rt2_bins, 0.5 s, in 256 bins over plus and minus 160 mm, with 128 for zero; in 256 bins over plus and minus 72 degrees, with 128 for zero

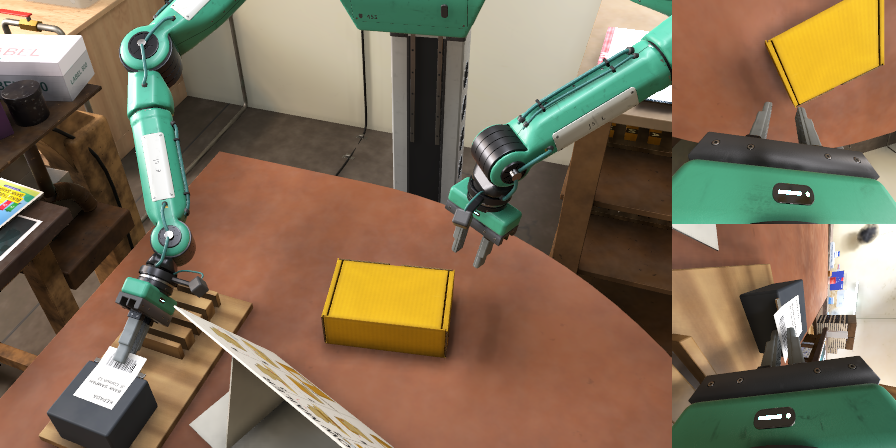R 864 -320 97, 90 -9 -43, 43 -5 90, 10. L 572 199 173, 1 -17 -99, -49 -86 14, 36. Base. Camera 1429 283 1011, -70 -26 -67, -29 96 -7

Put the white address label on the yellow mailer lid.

0 128 128 131 128 127 128 255 128 128 128 128 128 128 172 128 128 128
